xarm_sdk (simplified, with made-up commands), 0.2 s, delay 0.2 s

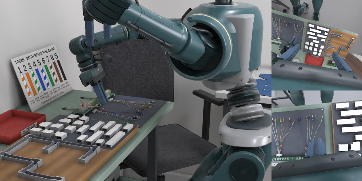R 419 29 872, -40 -3 -92, -14 99 3, 11. L 353 200 1126, 0 0 -100, 0 100 0, 110. Base. Camera -212 1418 1376, 33 -90 -29, -94 -35 1
right.set_servo_cartesian([419.2, 29.3, 871.9, 178.3, -23.5, -171.6])
right.set_gripper_position(82)
left.set_servo_cartesian([353.4, 199.9, 1125.9, -180.0, 0.0, -179.9])
left.set_gripper_position(850)
base.move(0.0, 0.0, 0.0)

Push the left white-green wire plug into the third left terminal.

right.set_servo_cartesian([396.6, 36.2, 857.5, 178.2, -38.2, -181.5])
left.set_servo_cartesian([353.8, 199.8, 1125.7, -180.0, 0.0, -179.9])
base.move(-0.2, -0.1, 0.0)
